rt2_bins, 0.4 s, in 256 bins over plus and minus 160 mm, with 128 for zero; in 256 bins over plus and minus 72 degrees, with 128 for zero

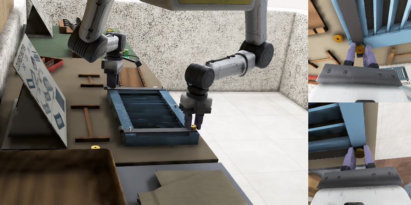R 20 -67 862, 0 0 -100, -30 -95 0, 24. L 477 -1 868, 0 0 -100, -73 68 0, 24. Base. Camera -943 766 1412, 77 -53 -36, -54 -84 9

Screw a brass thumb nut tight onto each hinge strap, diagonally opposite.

0 129 128 128 128 128 47 254 128 128 128 128 127 48 254 128 128 128
